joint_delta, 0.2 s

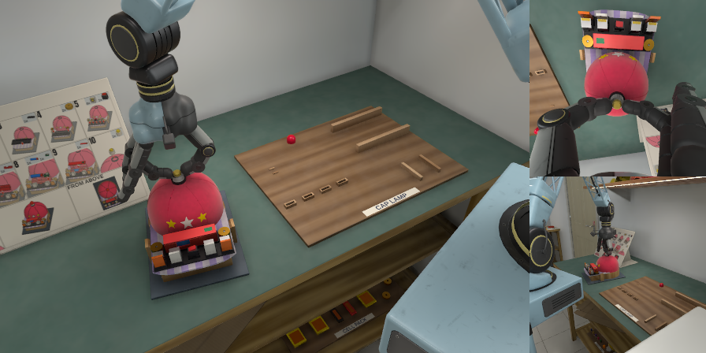R joints -19 31 -3 110 4 38 -45, 656 180 152, 1 2 -100, 52 86 2, 14, tips 0 -21 158, 30 103 173, 0 17 160, -30 95 176. Torso joints 553. Camera 76 481 656, 56 -52 -64, -71 -70 -6

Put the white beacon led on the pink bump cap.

R502501500500501499499486t500505497i500501500m500492496
